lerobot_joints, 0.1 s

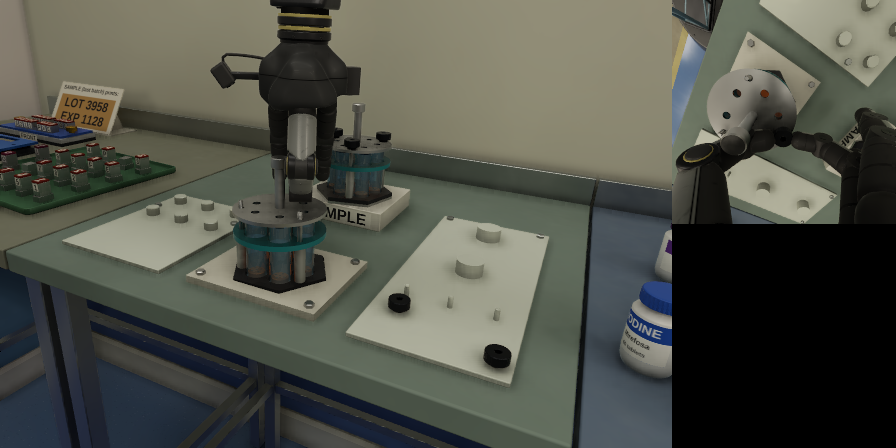R joints 35 74 -2 110 154 4 155, 461 -299 94, -1 0 -100, 96 27 -1, 18, tips 0 -23 158, 30 99 175, 0 18 160, -30 103 173. Torso joints 954. Camera -119 -462 295, 91 18 -37, 21 -98 4
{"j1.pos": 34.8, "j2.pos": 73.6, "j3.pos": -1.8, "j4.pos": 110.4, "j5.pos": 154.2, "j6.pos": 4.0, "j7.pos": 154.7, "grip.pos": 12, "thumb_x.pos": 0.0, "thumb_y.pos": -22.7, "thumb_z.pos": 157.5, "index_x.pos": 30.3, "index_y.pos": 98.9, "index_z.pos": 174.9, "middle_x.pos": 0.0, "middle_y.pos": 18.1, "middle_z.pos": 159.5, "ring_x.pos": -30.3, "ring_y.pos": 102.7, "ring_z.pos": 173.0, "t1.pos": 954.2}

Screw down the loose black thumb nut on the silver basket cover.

{"j1.pos": 34.6, "j2.pos": 73.7, "j3.pos": -1.9, "j4.pos": 110.4, "j5.pos": 153.7, "j6.pos": 4.0, "j7.pos": 154.2, "grip.pos": 2, "thumb_x.pos": 0.0, "thumb_y.pos": -22.2, "thumb_z.pos": 157.0, "index_x.pos": 30.3, "index_y.pos": 99.6, "index_z.pos": 174.8, "middle_x.pos": 0.0, "middle_y.pos": 15.7, "middle_z.pos": 159.0, "ring_x.pos": -30.3, "ring_y.pos": 104.0, "ring_z.pos": 173.2, "t1.pos": 954.2}
